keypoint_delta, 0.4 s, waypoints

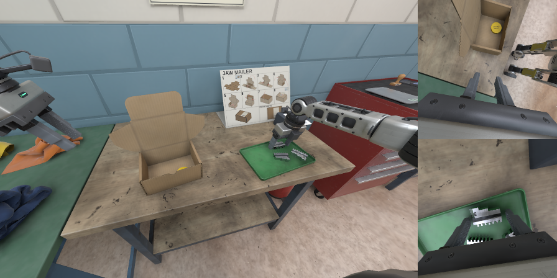R 322 426 477, -4 99 13, 96 0 27, 78. L -324 206 251, 32 94 12, 36 0 -93, 34. Base. Head -13 39. Camera 446, 0 63 77, 100 0 0

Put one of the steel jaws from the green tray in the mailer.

R500500500533500509467499491 L501500500502501496498500505 B500500500 E500500
